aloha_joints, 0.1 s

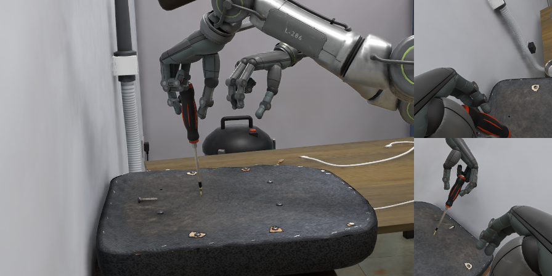R joints 48 12 81 48 -67 -18, 829 -82 374, 27 41 -87, 70 54 47, 44, tips 18 24 148, 28 86 149, 8 86 149, -12 48 79, -26 47 71. L joints 71 17 49 34 -78 -24, 914 172 424, 10 0 -99, -81 57 -9, 34, tips 18 -30 148, 29 -82 149, 7 -82 149, -12 -48 78, -25 -47 70. Torso joints 480. Camera 677 1450 672, 16 -96 -23, -99 -15 -4
[1.237, 0.296, 0.856, 0.594, -1.370, -0.421, 0.30, 0.018, -0.030, 0.148, 0.029, -0.082, 0.149, 0.007, -0.082, 0.149, -0.012, -0.048, 0.078, -0.025, -0.047, 0.070, 0.833, 0.209, 1.412, 0.836, -1.177, -0.315, 0.39, 0.018, 0.024, 0.148, 0.028, 0.086, 0.149, 0.008, 0.086, 0.149, -0.012, 0.048, 0.079, -0.026, 0.047, 0.071, 0.480]

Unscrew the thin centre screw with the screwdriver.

[1.235, 0.298, 0.858, 0.601, -1.368, -0.422, 0.30, 0.018, -0.030, 0.148, 0.029, -0.082, 0.149, 0.008, -0.083, 0.149, -0.012, -0.048, 0.079, -0.025, -0.047, 0.071, 0.833, 0.209, 1.412, 0.836, -1.177, -0.315, 0.39, 0.018, 0.024, 0.148, 0.028, 0.086, 0.149, 0.008, 0.087, 0.148, -0.012, 0.048, 0.078, -0.025, 0.047, 0.071, 0.480]
